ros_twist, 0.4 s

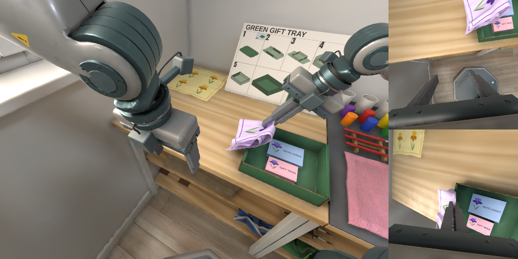R 454 -300 105, 27 34 -90, -52 -73 -43, 3. L 359 -12 132, 18 -15 -97, -63 -78 0, 90. Base. Head -10 45. Camera 133 -16 446, 70 -12 -71, -17 -98 0

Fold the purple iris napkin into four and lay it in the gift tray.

right_twist: {linear: {x: -0.052, y: -0.062, z: -0.048}, angular: {x: 0.23, y: -0.19, z: -0.01}}
right_gripper: {position: 0.000}
left_twist: {linear: {x: 0.000, y: 0.000, z: 0.000}, angular: {x: 0.00, y: 0.00, z: 0.00}}
left_gripper: {position: 0.090}
cmd_vel: {linear: {x: 0.000, y: 0.000}, angular: {z: 0.000}}
head: {pan: 0.00, tilt: 0.00}
